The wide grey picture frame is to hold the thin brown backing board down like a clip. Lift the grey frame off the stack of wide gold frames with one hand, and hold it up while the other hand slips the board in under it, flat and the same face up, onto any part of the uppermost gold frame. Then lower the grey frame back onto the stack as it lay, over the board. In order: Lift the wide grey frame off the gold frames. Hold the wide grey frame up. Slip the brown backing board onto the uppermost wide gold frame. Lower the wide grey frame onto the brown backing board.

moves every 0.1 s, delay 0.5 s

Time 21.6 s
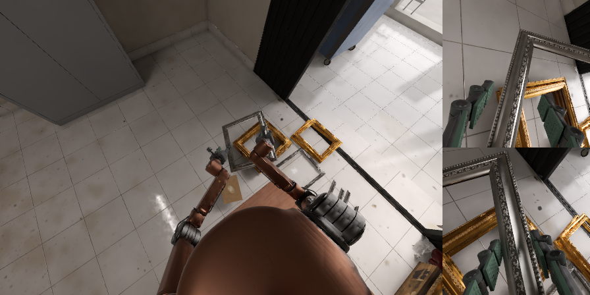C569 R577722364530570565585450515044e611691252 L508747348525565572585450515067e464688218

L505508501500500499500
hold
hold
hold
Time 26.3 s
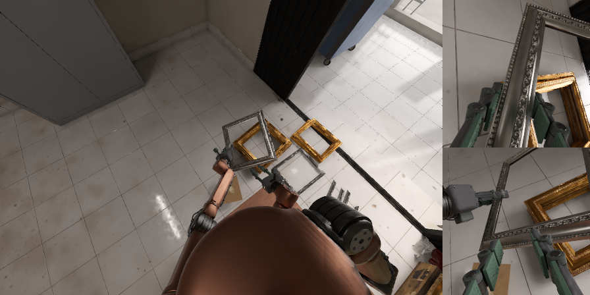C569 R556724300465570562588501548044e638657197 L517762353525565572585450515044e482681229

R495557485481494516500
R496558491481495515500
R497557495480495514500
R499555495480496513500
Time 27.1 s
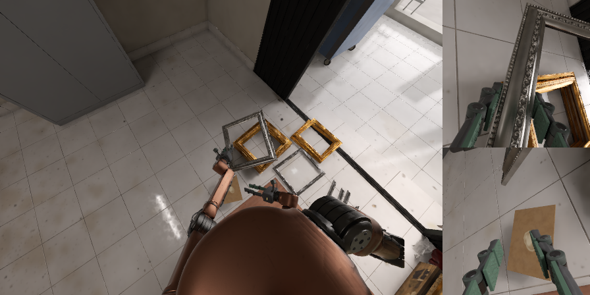C569 R550758278428563529568553551044e650657220 L516762353525565572585450515044e482682228

R514540483478497510500e463528541
R514537482479497510500
R514535482480498509500
R513531485482498508500
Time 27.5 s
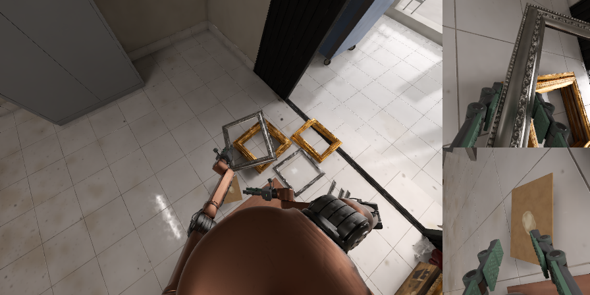C569 R549776275417555512555574539044e647665246 L516762353525565572585450515044e482682228

R509521490487498505500
hold
hold
hold
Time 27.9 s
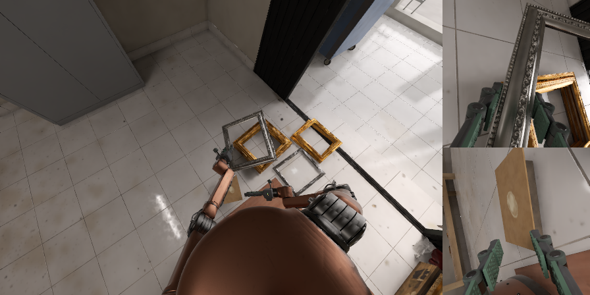C569 R554789269411545496544588519044e635675261 L516762353525565572585450515044e482682228

hold
hold
hold
R488507499
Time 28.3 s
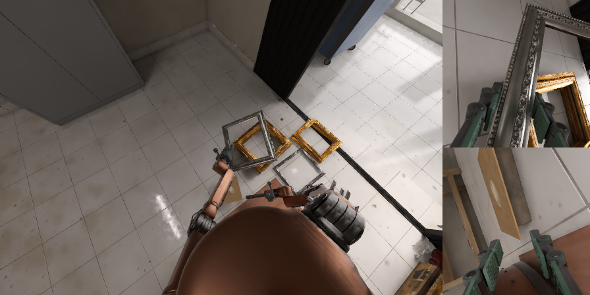C569 R557797265408537488537593505044e620685261 L516762353525565572585450515044e482682228

R475512497
R468514497
R471514497
R476512498
R479511497
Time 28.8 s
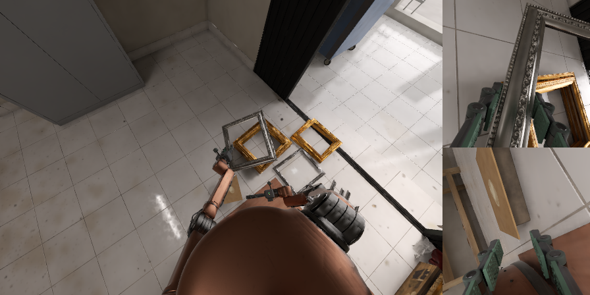C569 R557797265408537487537593505044e619685261 L516762353525565572585450515044e482682228

R486508498
hold
hold
R500502500500500500460
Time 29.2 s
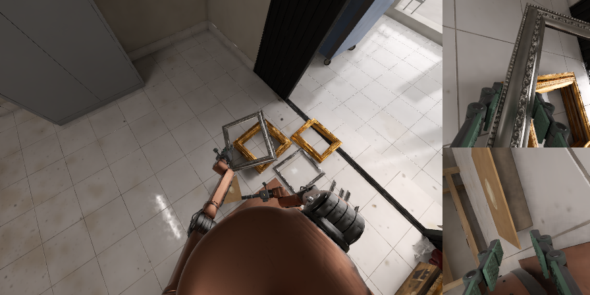C569 R547801264408537487537593505044e613689260 L516762353525565572585450515044e482682228

R500502500500500500460
R500502500500500500460
R501502500500500500461
hold
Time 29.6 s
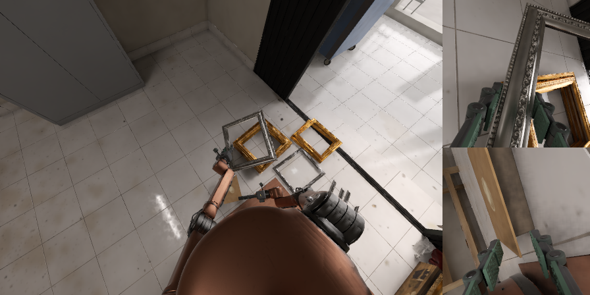C569 R543803263408537487537593505044e608691259 L516762353525565572585450515044e482682228

hold
hold
hold
hold
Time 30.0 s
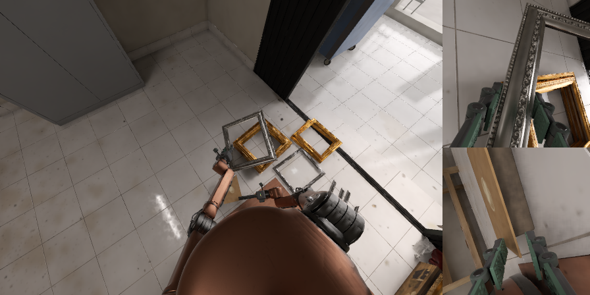C569 R543803263408537487537593505026e608691259 L516762353525565572585450515044e482682228

hold
R500502500500501499500
R501493500499501503500
R501480501498501508500
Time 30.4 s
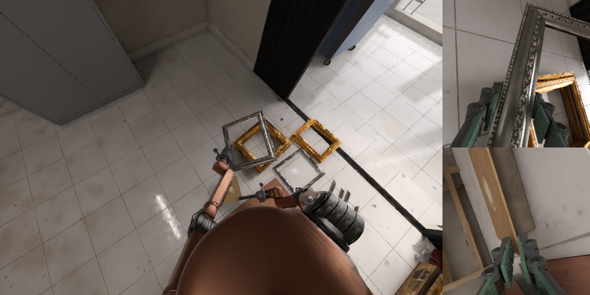C569 R543802264408537487536593505010e608691259 L516762353525565572585450515044e482682228

R502471501497500512500
R503466502497500513500
R503463501497500515500
R501462500498500516500
